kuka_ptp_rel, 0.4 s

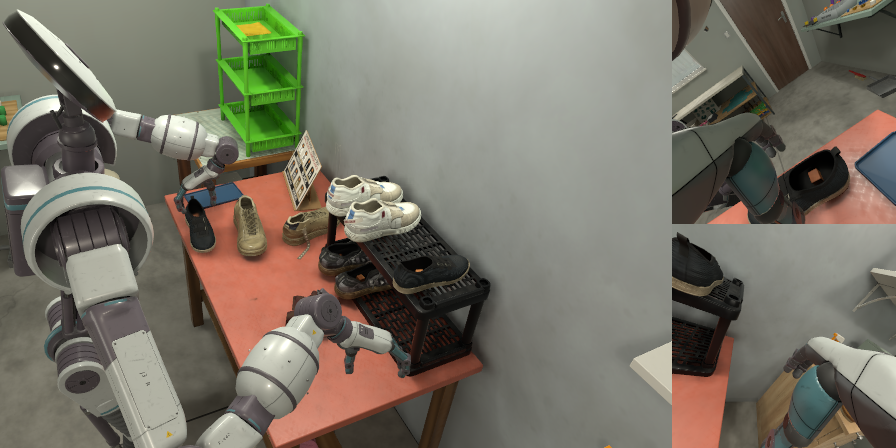R joints 9 58 -12 124 15 -79 65, 567 -444 248, 15 -8 -99, 85 -50 17, 108, tips 22 -7 153, 30 122 154, 6 122 154. L joints 37 68 -50 93 79 -108 -164, 415 567 119, 0 1 -100, 100 -7 0, 92, tips 22 -2 153, 30 -114 155, 6 -114 154. Torso joints 562. Base. Camera -20 -1189 1399, 40 69 -61, 88 -46 7

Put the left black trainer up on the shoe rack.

R: PTP_REL {A1 0.04, A2 -0.02, A3 -0.03, A4 0.02, A5 -0.02, A6 -0.05, A7 -0.01}
R: GRIP(108.4)
L: PTP_REL {A1 -0.74, A2 -0.63, A3 -0.41, A4 -0.88, A5 -0.75, A6 1.16, A7 -0.36}
L: GRIP(92.2)
